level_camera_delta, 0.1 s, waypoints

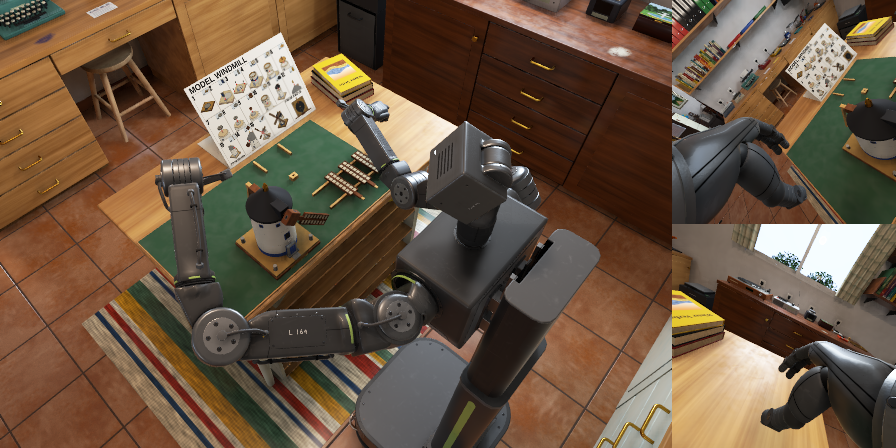R 89 1085 1258, -1 93 38, 75 -24 62, 50, tips 13 8 105, 20 71 105, 5 71 106, -8 34 55, -18 33 50. L -337 815 687, 1 100 0, 52 0 -86, 50, tips 12 -8 104, 20 -71 105, 5 -71 105, -8 -33 55, -18 -33 50. Base. Camera 1226, -3 80 60, 100 3 0

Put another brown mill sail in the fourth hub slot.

R493516488491498500500t500500500i499501500m500500500r500500500l499500500 L501500500500500500501t500500500i501499500m500500500r500500500l500500499 B500500499
